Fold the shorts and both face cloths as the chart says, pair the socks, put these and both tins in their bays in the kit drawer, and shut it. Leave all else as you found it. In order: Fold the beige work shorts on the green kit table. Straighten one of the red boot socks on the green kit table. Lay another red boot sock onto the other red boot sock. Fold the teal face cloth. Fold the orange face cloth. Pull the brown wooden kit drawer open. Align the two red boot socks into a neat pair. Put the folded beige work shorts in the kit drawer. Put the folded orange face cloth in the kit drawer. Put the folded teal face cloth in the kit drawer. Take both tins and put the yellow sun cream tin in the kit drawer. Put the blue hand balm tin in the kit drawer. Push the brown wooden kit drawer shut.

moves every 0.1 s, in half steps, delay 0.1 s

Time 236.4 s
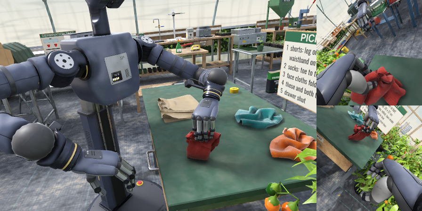C523 R462595352513599505594486532048t515516624i521579626m504578625r487579622l472581609e361533364 L523598404490598484552519583008t517473625i521450626m504450626r488452622l472451609e546575506

L466526447492502503500
L467528450491500504500
L470530453491500504500
L471526459491500504500
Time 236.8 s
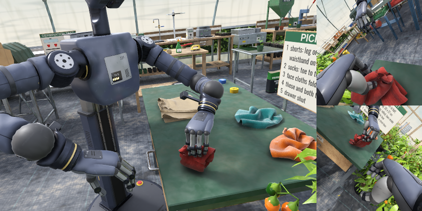C523 R462595352513599505594486532048t515516624i521579626m504578625r487579622l472581609e361533364 L516604392487597479553525581008t517473625i521450626m504450626r488452622l472451609e541579497

L478520469493500505500
L484514479496500504500
L492506489
L497500496498500499500
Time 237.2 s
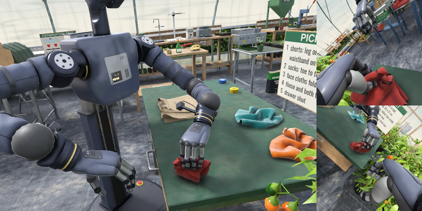C523 R462595352513599505594486532048t515516624i521579626m504578625r487579622l472581609e361533364 L510609384483595475552530580008t517473625i521450626m504450626r488452622l472451609e536582492

hold
hold
L501500503
hold
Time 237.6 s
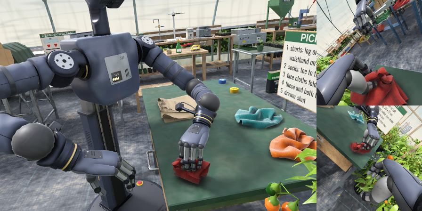C523 R462595352513599505594486532048t515516624i521579626m504578625r487579622l472581609e361533364 L510609384484595474552531580008t517473625i521450626m504450626r488452622l472451609e536582492

hold
hold
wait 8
L501500503496498503500
L503500508493498505500
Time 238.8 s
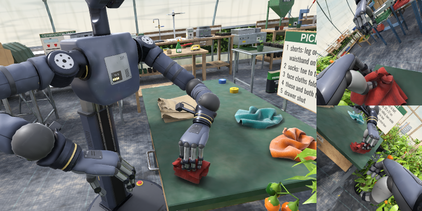C523 R462595352513599505594486532048t515516624i521579626m504578625r487579622l472581609e361533364 L510609384483595474552531580008t517473625i521450626m504450626r488452622l472451609e536582492

L505500516487496507500
L507502521484494510500
L508504524480494513500
L507504526479494512500
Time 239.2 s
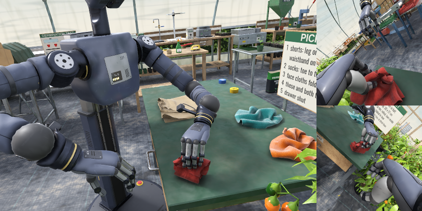C523 R462595352513599505594486532048t515516624i521579626m504578625r487579622l472581609e361533364 L511609387479591464546542578008t517473625i521450626m504450626r488452622l472451609e535587499

L509506527479494512500
L509506527480494513500
L509510527480494513500
L511514528479494512500
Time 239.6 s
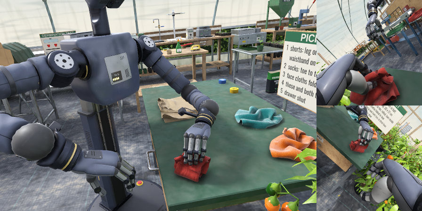C523 R462595352513599505594486532048t515516624i521579626m504578625r487579622l472581609e361533364 L513610392473581449538558572008t517473625i521450626m504450626r488452622l472451609e531594510

L509516527479494510500
L508516524482494509500
L508514520486496506500
L507510513491498504500
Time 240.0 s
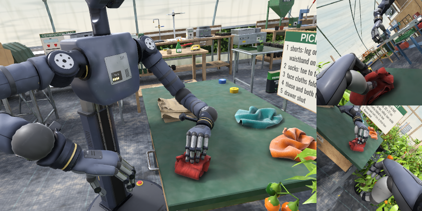C523 R462595352513599505594486532048t515516624i521579626m504578625r487579622l472581609e361533364 L515613397470571436530570564008t517473625i521450626m504450626r488452622l472451609e524601518

L502506505495498502500
L499502502
hold
hold
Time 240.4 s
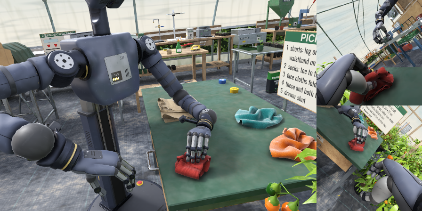C523 R462595352513599505594486532048t515516624i521579626m504578625r487579622l472581609e361533364 L515613398470568433529573562008t517473625i521449626m504450626r488452622l472451609e520603520

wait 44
L500498500502500501500
L499496497504500500500t499486496i500505498m500501498r499497501l499496501
L499494497505500498500t499497498i501490501m500488500r499485502l497485502
L500494500t498509499i500478501m500480500r499476501l498475501
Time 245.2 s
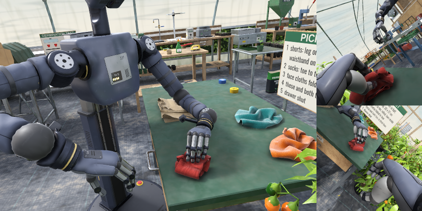C523 R462595352513599505594486532048t515516624i521579626m504578625r487579622l472581609e361533364 L515613398470569435529572563008t517472625i521449626m503449626r488451622l472450610e522603520

L500494500504500497500t499511499i500475499m501478499r500473500l501478499
L499494497504500497500t499512500i499478496m501483499r501485498
L499494497504500497500t500506500i500490498m500491499r501493498l502492498
L498496499t500502500i500497500m500497500
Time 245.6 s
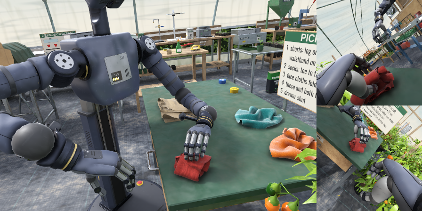C523 R462595352513599505594486532048t515516624i521579626m504578625r487579622l472581609e361533364 L515612398471572437530570565042t515482624i521425625m504426625r487423623l472425610e524601520

L500496500503500499500i500501501r500499500l500497500
Lt500499500
Li500501500
hold
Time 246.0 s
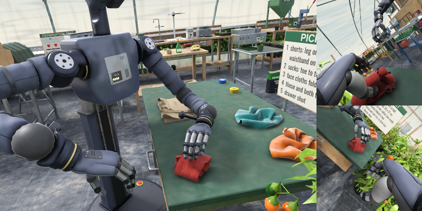C523 R462595352513599505594486532048t515516624i521579626m504578625r487579622l472581609e361533364 L515611398472573438531568566047t515484624i521422626m504422625r488422621l472420609e525600520

hold
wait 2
L503498508
L507494517503500499500
L511488528505500498500
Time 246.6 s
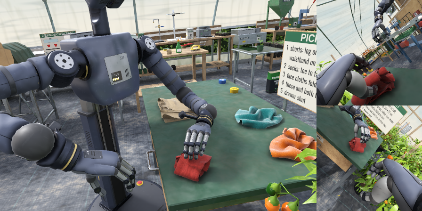C523 R462595352513599505594486532048t515516624i521579626m504578625r487579622l472581609e361533364 L516611399472573438531568567046t515484624i521423625m504423625r487422622l472420609e525600520

L514484534508502497500
L517482533514500494500
L514476530518500491500
L512472526523502489500
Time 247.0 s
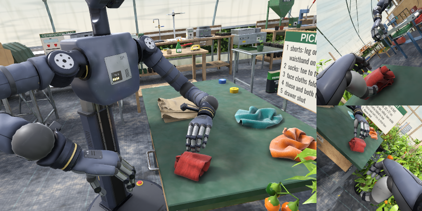C523 R462595352513599505594486532048t515516624i521579626m504578625r487579622l472581609e361533364 L519607406475579445533561572046t515484624i521423625m504423625r487422622l472420609e531595526

L512470521526502488500
L514468512526500488500
L516468504527500487500
L519466498527500487500
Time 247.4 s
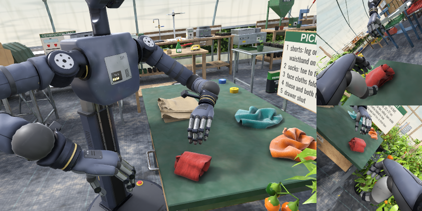C523 R462595352513599505594486532048t515516624i521579626m504578625r487579622l472581609e361533364 L522601411482590461538543582046t515484624i521423625m504423625r487422622l472420609e540586526

L520466496526500488500
L521468497526500488500
L519472498523500489500
L516476499517500493500
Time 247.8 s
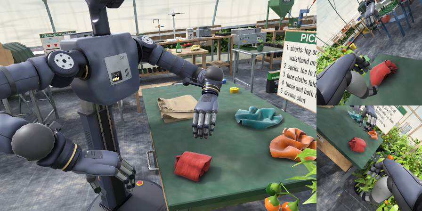C523 R462595352513599505594486532048t515516624i521579626m504578625r487579622l472581609e361533364 L527595411491598480541522588046t515484624i521423625m504423625r487422622l472420609e547576518

L512482499512500495500
hold
L502498501501500498500
L500500500
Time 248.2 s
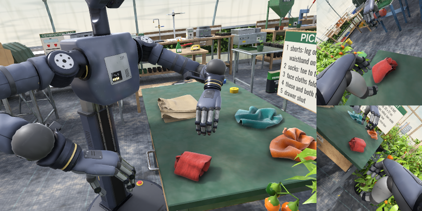C523 R462595352513599505594486532048t515516624i521579626m504578625r487579622l472581609e361533364 L529592411494599487542514590046t515484624i521423625m504423625r487422622l472420609e549571513

hold
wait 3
L497496501497502501500
L492490498494504504500
L485484495487506507500e503496508
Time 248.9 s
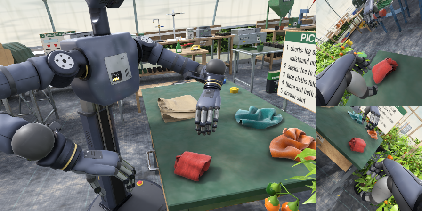C523 R462595352513599505594486532048t515516624i521579626m504578625r487579622l472581609e361533364 L529591411494599486543515589046t515484624i521423625m504423625r487422622l472420609e549571513

L479478492482508509500e504494513
L479470494479508512500e504494518
L474462494472508515500e504496520
L472452493467506517500e504496524
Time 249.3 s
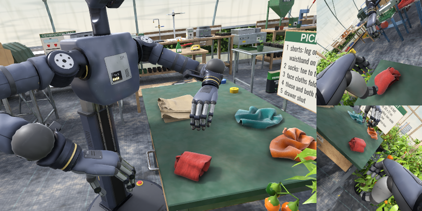C523 R462595352513599505594486532048t515516624i521579626m504578625r487579622l472581609e361533364 L524585408485595473546531583046t515484624i521423625m504423625r487422622l472420609e550570515

L472444493464504518500e504494527
L478436496463502520500e504494529
L484428496460498522500e503494530
L494422499458492526500e503492535
